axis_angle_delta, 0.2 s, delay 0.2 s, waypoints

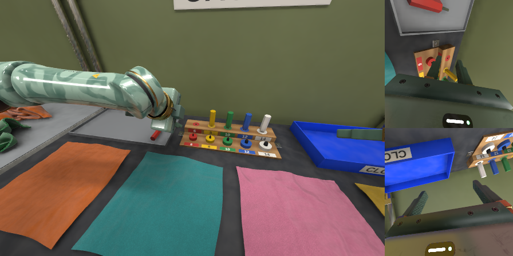R 645 -274 131, 74 34 -58, -37 93 8, 110. L 619 198 91, 73 -2 -68, 68 5 73, 36. Base. Head 20 36. Camera 286 30 318, 76 28 -58, 34 -94 0

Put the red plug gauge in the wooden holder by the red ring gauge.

right position: 0.0 0.0 0.0; rotation: -0.41 0.68 -0.61 0.3
left position: -0.4 1.8 -0.4; rotation: 0.73 0.04 -0.68 17.3
base: 0.0 -0.1 0.0
